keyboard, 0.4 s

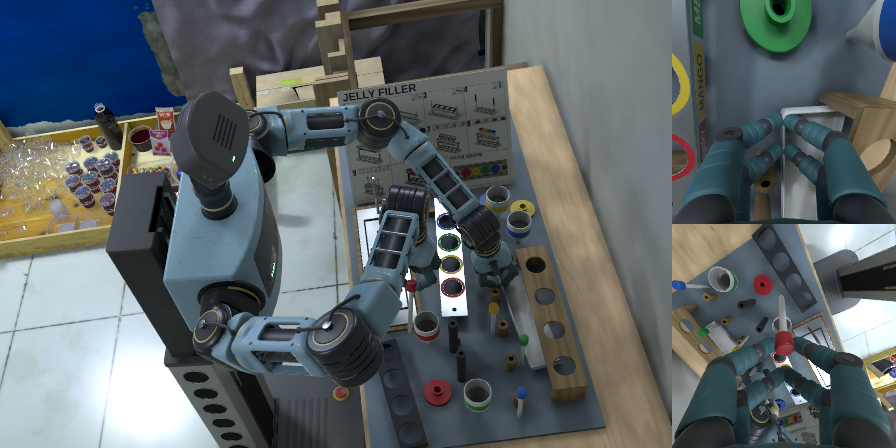R -25 1296 862, 0 100 0, -92 0 39, 12, tips 19 -14 129, 19 15 130, -19 5 127, -19 -5 127. L 162 1567 1021, 21 98 3, 96 -22 16, 0, tips 18 5 130, 19 -7 130, -19 -7 130, -19 6 130. Base. Camera 1601, -11 79 61, 99 14 0

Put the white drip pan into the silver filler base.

R> x12 L> d3 r6 k1 j2
